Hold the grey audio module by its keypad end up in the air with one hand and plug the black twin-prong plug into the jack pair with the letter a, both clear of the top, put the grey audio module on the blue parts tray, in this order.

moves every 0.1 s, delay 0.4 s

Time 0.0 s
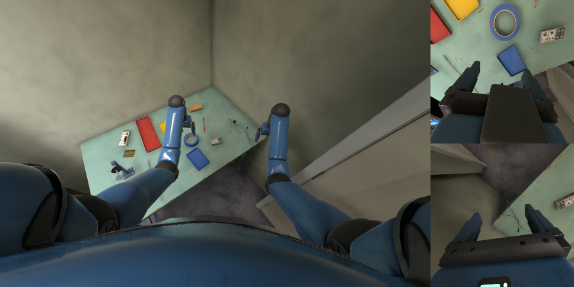C557 R571674368500600500400500508094e560639292 L454674381500600500600500492094e449637304

hold
B501500501
B504499503
R500500500 L500500500 B508497507
B512496510
B515495514
B519494517
B522492519
B525491521
B527491524
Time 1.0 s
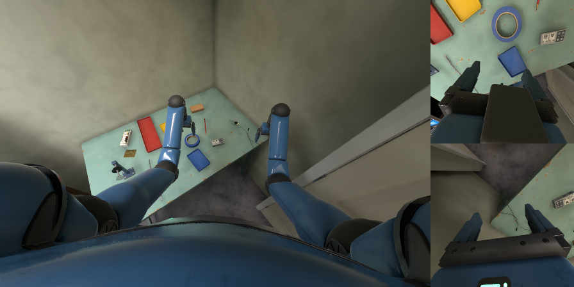C557 R571674368500600500400500508094e560639293 L454674381500600500600500492094e449637305

B529491526
B530490527
B532490528
B533490529
B533489529
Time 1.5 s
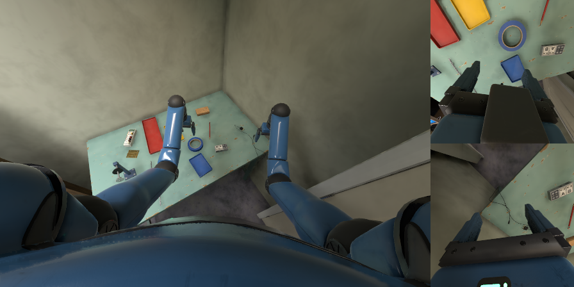C557 R571674368500600500400500508094e560639292 L454674381500600500600500492094e449637304

B532489529
B532490528
B531490527
B529491525
B526492524
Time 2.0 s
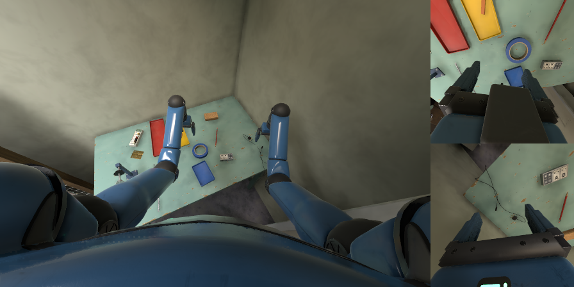C557 R571674368500600500400500508094e560639292 L454674381500600500600500492094e449637304

B524492522
B521492519
B518494516
B515495513
B512496510
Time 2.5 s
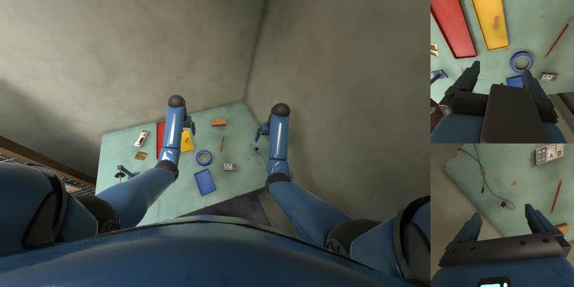C557 R571675368500600500400500508094e560639292 L454674381500600500600500492094e449637304

B507497507
B503499503
hold
hold
hold
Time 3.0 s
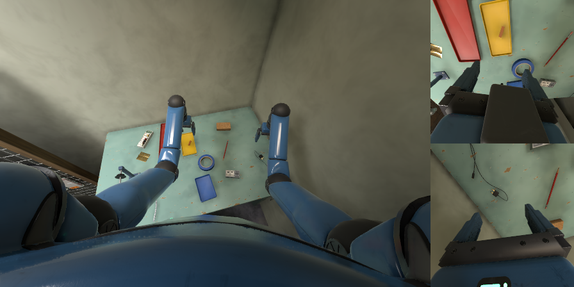C557 R571675368500600500400500508094e560639292 L454674381500600500600500492094e449637304

hold
hold
R500501501 L500501501
R500505500e500506500 L500505500e500506500
R500512499e500514500 L500512499e500514500
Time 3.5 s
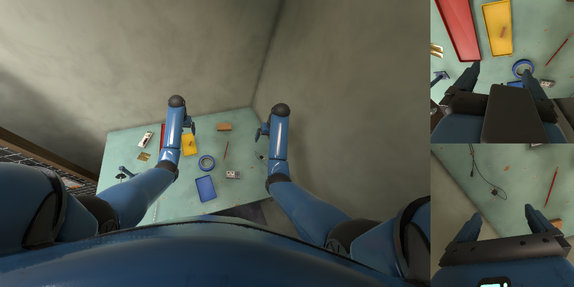C557 R571674368500600500400500508094e560639293 L454674381500600500600500492094e449637304

R500520499e500520499 L500520499e500520499
R500525500e500521499 L500525500e500521499
R500524500e500521499 L500525500e500521499
R500521500e500520500 L500522500e500521500
R500520500e500520500 L500519500e500520500
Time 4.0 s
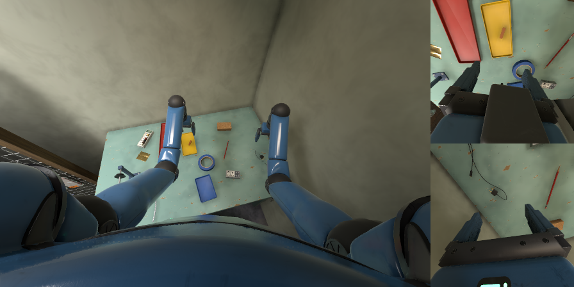C557 R571675368500600500400500508094e560639292 L454675381500600500600500492094e449637304

R500519499e500520500 L500519499e500520500
R500519499e500520500 L500519499e500520500
R500516500e500520501 L500516500e500520501
R500509500e500515502 L500509500e500515502
hold
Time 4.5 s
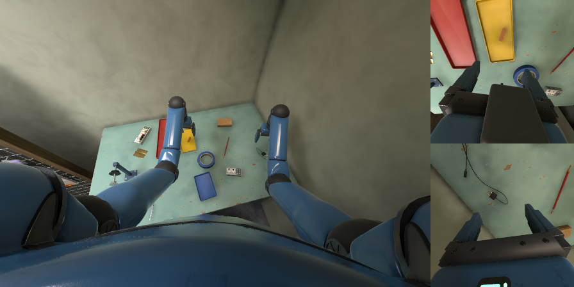C557 R571676368500600500400500508094e560639292 L454676381500600500600500492094e449637304

R500500500
hold
hold
hold
R502501497505502499460 L511501494503495501472
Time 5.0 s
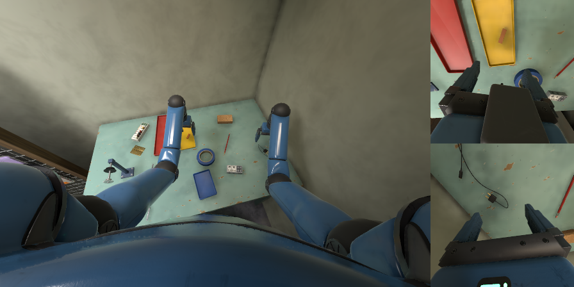C557 R571674368500600500400500508094e560639292 L454674381500600500600500492094e449637304

R505501492509505498460 L524502488506490502500
R510501481508509499460 L537502480507485503500
R514502472506513499463 L545502475506481503500
R517504464504518499500 L549504472505479503500
R520505459503521500500 L549505473505478503500
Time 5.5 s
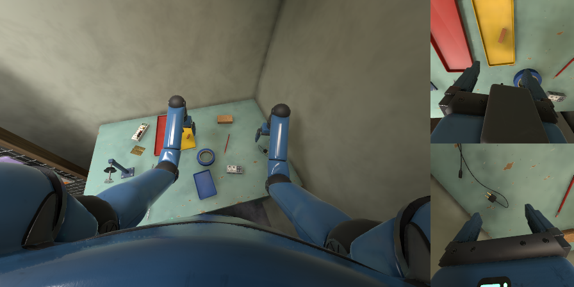C557 R571675367501600503400500509094e560640290 L456675380499600502600501495094e450638302

R521506456503521500500 L548506473504478502500
R521505455502521500500 L548507473504477501500
R521505455501522501500 L548507472505477501500
R520505455501522502500 L549507472505476501500
R520505455501521502500 L548509473504475501500
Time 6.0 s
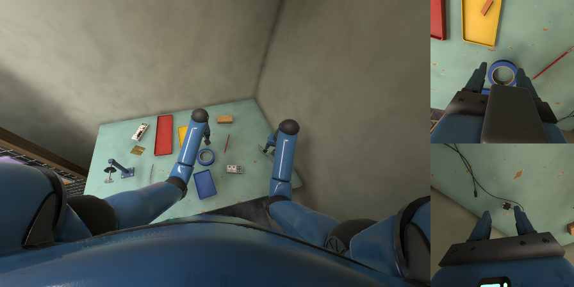C557 R579676352505599513407500536050e560649272 L479676367491599512595505531066e459644289

R519505457500520502500 L548510473504475502500
R517505463501518501500 L547512473504474503500
R515504469502515500500 L545514473504473504500
R511503476502511500500 L542515474504472506500
R508502482501508500500 L537515476504473509500
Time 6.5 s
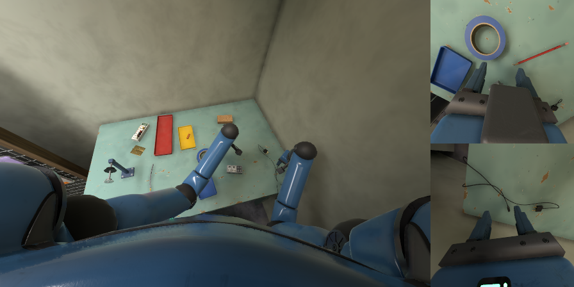C557 R590679327508599514429496570050e557653251 L506681352482597514572504570066e470644283

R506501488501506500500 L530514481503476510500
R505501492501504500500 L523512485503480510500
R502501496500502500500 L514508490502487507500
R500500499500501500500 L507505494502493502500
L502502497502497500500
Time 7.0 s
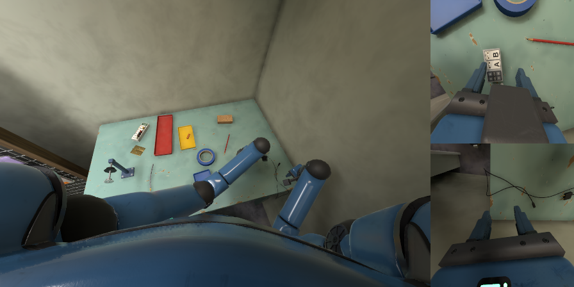C557 R598681311510598515450492586050e551653240 L530689338464593508528502596066e488636284

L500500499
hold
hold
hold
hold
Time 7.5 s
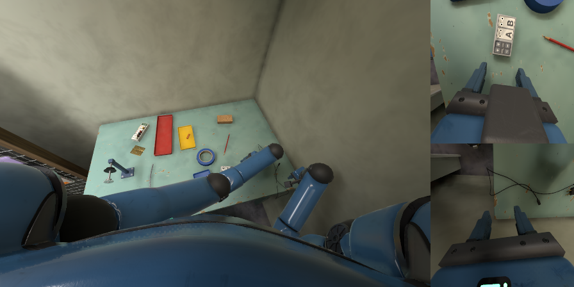C557 R599681308511598516454491588050e550653239 L537693333453588503506500600066e499627287

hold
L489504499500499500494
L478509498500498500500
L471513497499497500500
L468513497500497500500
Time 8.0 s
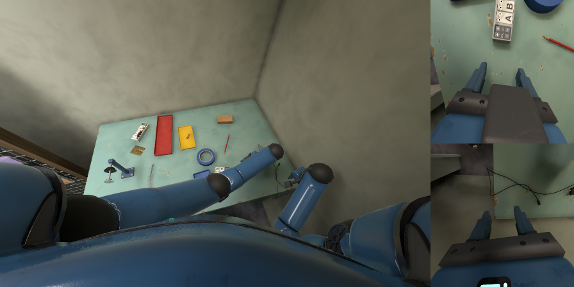C557 R599681309511598516453491588050e550653239 L537693333453588503506500600066e499627287

L470512497500498500500
L474510497
L478507499500499500500
L483505500
L490502500
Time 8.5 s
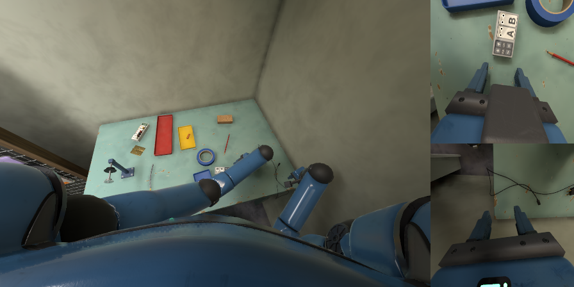C557 R599681309511598516453491588050e550653239 L526698332453588501502500600060e490635284

L497500500500500501500
L500500500
L501500500500500500460
L500500500500500500460
L500499500500500500460
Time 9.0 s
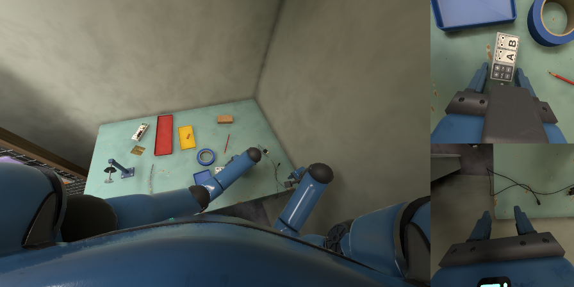C557 R599681309511598516453491588050e550653239 L515701331454589500501500600060e481641281

hold
hold
L500500500500500500460
L500500500500500500490
L500500500500500500490
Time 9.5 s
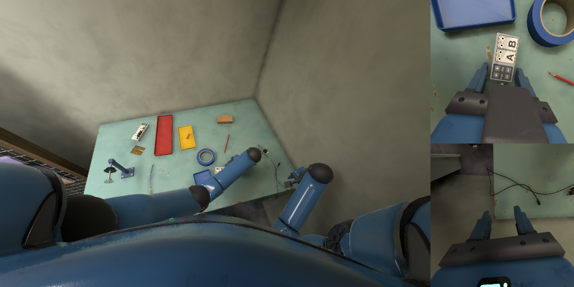C557 R599681309511598516453491588050e550653239 L515701331453588500501500600053e481641281

L500500500500500500490
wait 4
L502488501505503493500
L503475502510508486500
L502464500509515483500
L501458496506522483500
L501461494503527485500
L501469493500528488500
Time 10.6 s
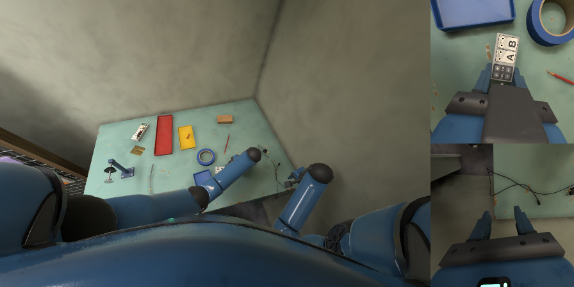C557 R599681308511598515453491588050e550653238 L516699331457590504502497600044e479642279

L500476492499527491500
R500500502500501500482 L500481492498527493500
R496500511499506500500 L500486491498527494500
R491501524497513501500 L499489490498526494500
R486503538497520501500 L498492490498526494500
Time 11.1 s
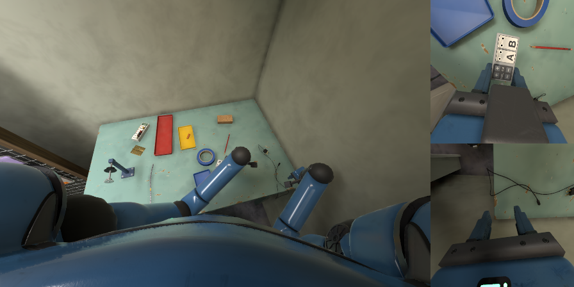C557 R599681309511598516453491588050e550653239 L517680330492597523539482590044e465650268

R483504548497526500500 L498494491499526495500
R482505551498529499500 L499496491499526495500
R482505551499529499500 L499497490499527495500
R482506548499529499500 L498498489500527495500
R483507546498529498500 L498499489501527495500
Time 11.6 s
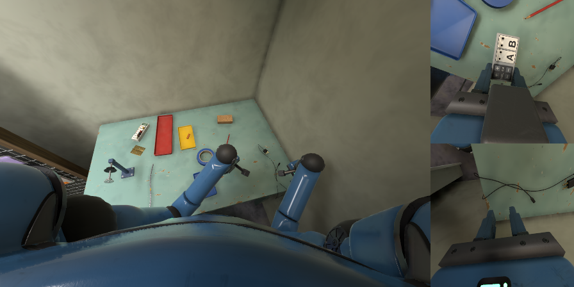C557 R595682319512599510471494595032e555653247 L517672325515597517576477561044e458652264

R484508543496530497500 L498499489502528494500
R484509540495530497500 L498499490502528494500
R486510537494529496500 L498499491503526493500
R488511534495528495500 L498499491505523491500
R490510527497524494500 L499499492506518491500
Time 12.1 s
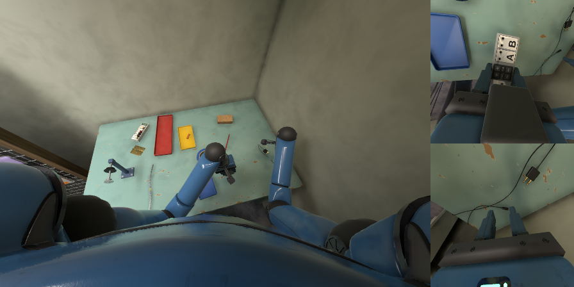C557 R585685346518598497525499597032e559648272 L516671319531595505594469516044e453652261

R492509520498519494500 L500499495505513493500
R495507513499514496500 L500499496504508495500
R497504508500508498500 L500499498503505496500
R499502503500504499500
hold
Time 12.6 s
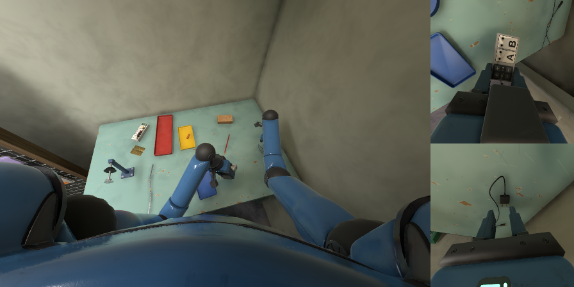C557 R578691365520595476571503570032e559634299 L515670313544589495585456471044e449653256

hold
L500499499500501500500
R500500500
hold
L500500500
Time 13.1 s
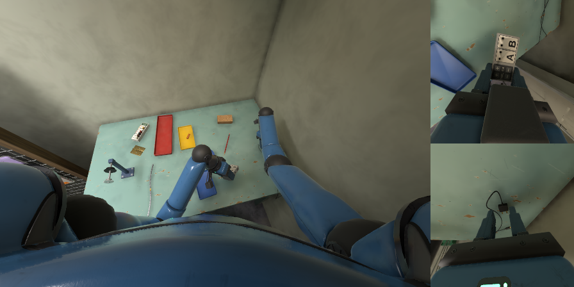C557 R576694369520594472581500559032e558628307 L515670313549587495579453461044e448653255

hold
hold
R503510497500499500497
R505520494
R505520494
R503514496
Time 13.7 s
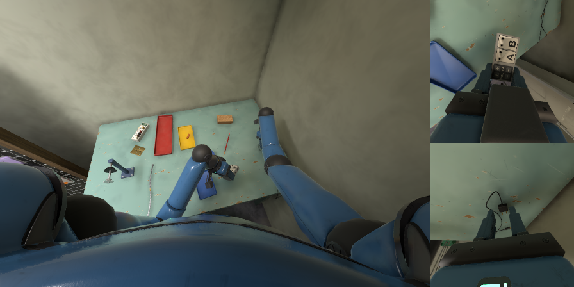C557 R576694369520594472581500559032e558628307 L515670313549587495579453461044e448653255

R502507498
hold
hold
R500500499500500500471
hold
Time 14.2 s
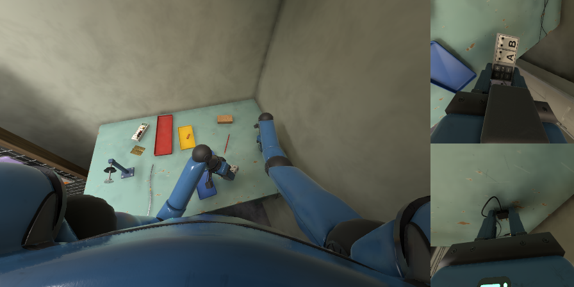C557 R578702367520594472580500559029e559628306 L515670313549587495579453461044e448653255

hold
hold
hold
hold
R499486500
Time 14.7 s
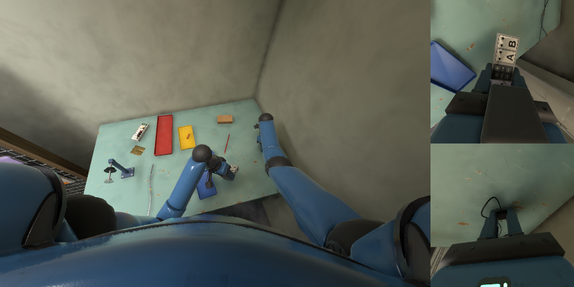C557 R578702367520594472580500559023e559628306 L515670313549587495579453461044e448653255

R498472499501499501500
R494467498506498502500
R490468495511498504500
R487467494513498505500
R484467493515497507500
R478466492519497509500
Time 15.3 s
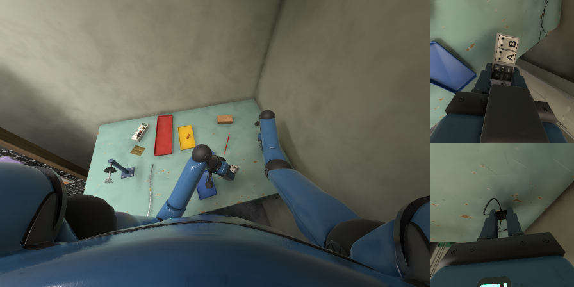C557 R578694367520595474580500560023e559630303 L515670313549587494579453461044e448653255

R474464490522497511500
R465462484522497516500
R456462477520497521500
R449467472515496525500
R445474468509494528500
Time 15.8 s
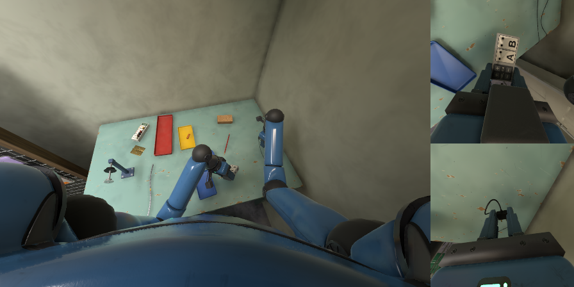C557 R568676363508600506577490563023e557642287 L515670313549587494579453461044e448653255

R443480465503491528500
R442485463498489526500
R446491463497488521500
R452498464497488516500
R461505469499491511500
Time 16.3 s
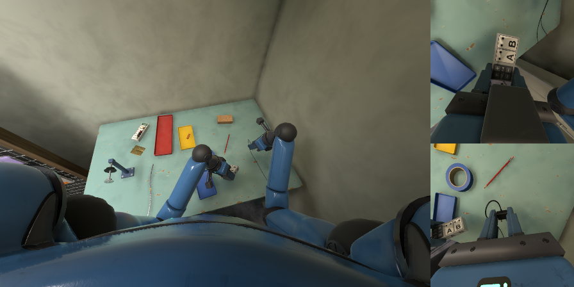C557 R543659349465588532574505567023e556650266 L515670313549587495579453461044e448653255

R470512475501496507500
R481513482502499504500
R490510489501500502500
R496505495
hold
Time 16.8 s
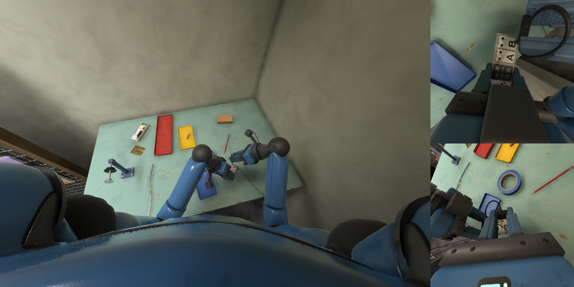C557 R518657330436574520556527578023e554653251 L515670313549587495579453461044e448653255

hold
hold
hold
hold
hold
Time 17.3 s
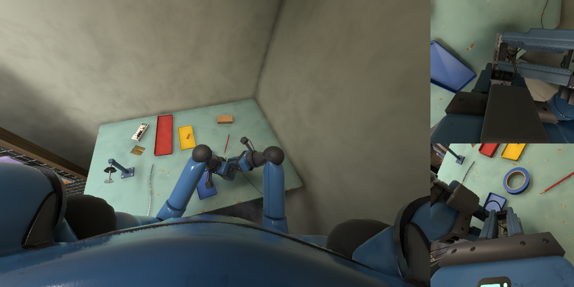C557 R514661326434572520555528579023e553653242 L515670313549587495579453461044e448653255

R500503499
R500506498
R500505497
R501503498
R501503498
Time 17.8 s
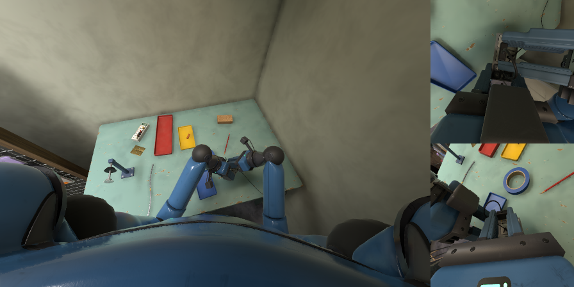C557 R514661326434572520555528579023e553653242 L515670313549587495579453461044e448653255

R501503498
R501504498
R501504497499500499500
R501503498
hold
